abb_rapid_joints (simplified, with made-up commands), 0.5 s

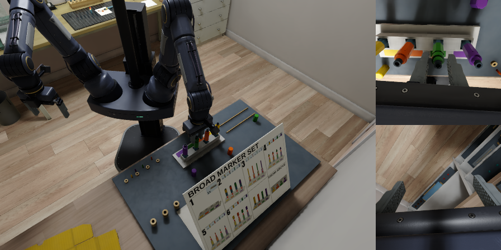R joints -29 8 -16 101 -18 77 18, 390 -200 1077, 0 0 -100, 0 100 0, 110. L joints -34 16 -61 107 -5 56 -163, 377 366 972, 0 0 -100, 64 -77 0, 29. Torso joints 496. Base. Camera 905 366 1726, -62 -4 -78, -9 100 2
T_ROB_R: MoveAbsJ [-29.0,7.6,-15.5,100.7,-17.9,77.4,18.3], v10, fine, tool0;
T_ROB_R: g_MoveTo 110.0;
T_ROB_L: MoveAbsJ [-33.8,16.2,-61.3,107.2,-4.8,56.2,-163.5], v10, fine, tool0;
T_ROB_L: g_MoveTo 28.7;
Set_torso [496.2];
Set_base [0.0,0.0,0.0];

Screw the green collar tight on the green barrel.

T_ROB_L: MoveAbsJ [-40.4,21.6,-72.7,107.3,4.0,56.0,-124.6], v100, fine, tool0;
Set_base [0.1,-0.1,0.0];
